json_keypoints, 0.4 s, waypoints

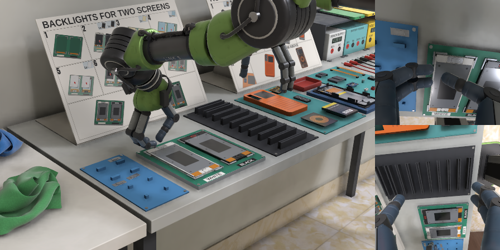R 438 -97 939, 0 0 -100, -100 -1 0, 115, tips 0 -66 146, 12 65 147, -12 65 147. L 486 201 839, 0 -5 -100, 4 -100 5, 12, tips 0 15 129, 12 -14 130, -12 -14 130. Base. Camera -379 924 1366, 67 -63 -39, -68 -73 3
{"right": {"points": [438.1, -97.3, 1058.9, 505.2, -96.9, 938.8, 370.7, -97.8, 938.9], "thumb": [0.0, -66.3, 145.8], "index": [11.5, 65.4, 147.1], "middle": [-11.5, 65.2, 146.6]}, "left": {"points": [485.7, 206.9, 958.7, 487.0, 185.2, 839.6, 485.6, 216.9, 838.1], "thumb": [0.0, 14.8, 128.7], "index": [11.5, -14.0, 130.0], "middle": [-11.5, -14.0, 130.3]}, "base": [0.0, 0.0, 0.000]}

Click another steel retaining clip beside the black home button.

{"right": {"points": [437.8, -96.7, 1058.9, 505.3, -96.5, 938.8, 370.2, -97.4, 938.9], "thumb": [0.0, -66.6, 145.7], "index": [11.5, 65.8, 147.0], "middle": [-11.5, 65.8, 147.2]}, "left": {"points": [443.6, 328.9, 953.0, 442.6, 302.4, 834.8, 443.2, 334.6, 832.0], "thumb": [0.0, 15.3, 129.2], "index": [11.5, -13.6, 130.0], "middle": [-11.5, -13.8, 130.0]}, "base": [0.1, 0.0, 0.000]}
